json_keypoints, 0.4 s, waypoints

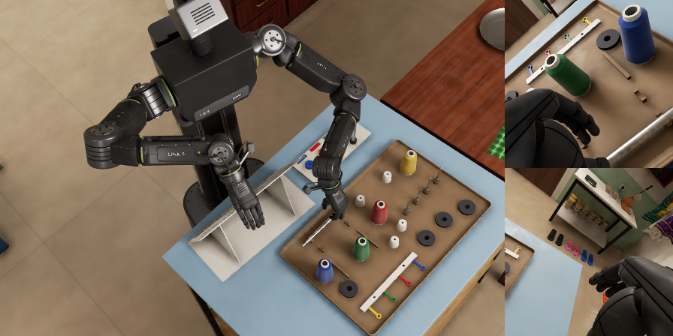R 535 -119 427, 0 0 -100, 100 0 0, 81, tips 13 -10 103, 18 89 104, 3 90 105, -11 90 102, -24 88 86. L 516 143 106, -28 -15 -95, -93 -22 31, 23, tips 13 -21 105, 20 -57 105, 5 -57 105, -9 -33 55, -18 -33 50. Base. Camera 1224 -348 1763, -50 19 -84, 50 86 -11
{"right": {"points": [535.1, -118.8, 546.9, 484.7, -118.9, 427.0, 585.3, -119.1, 426.8], "thumb": [12.5, -10.4, 103.3], "index": [17.8, 89.0, 104.3], "middle": [3.3, 89.6, 105.3], "ring": [-10.6, 89.9, 102.2], "little": [-23.7, 87.8, 85.8]}, "left": {"points": [549.2, 161.6, 220.0, 495.8, 138.7, 112.8, 535.6, 148.2, 99.6], "thumb": [12.8, -21.3, 104.7], "index": [19.9, -57.1, 105.2], "middle": [5.3, -56.8, 105.0], "ring": [-8.7, -33.5, 55.2], "little": [-18.3, -32.7, 49.8]}, "base": [0.0, 0.0, 0.000]}

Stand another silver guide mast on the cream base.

{"right": {"points": [534.6, -118.7, 547.2, 484.3, -118.7, 427.2, 584.9, -118.9, 427.2]}, "left": {"points": [548.3, 147.8, 138.0, 490.2, 133.5, 31.7, 530.1, 143.2, 17.5], "thumb": [12.7, -21.2, 103.9], "index": [19.8, -57.3, 105.2], "middle": [5.1, -56.5, 105.0], "ring": [-8.8, -33.5, 55.3], "little": [-17.6, -32.9, 49.0]}, "base": [0.1, 0.0, 0.000]}
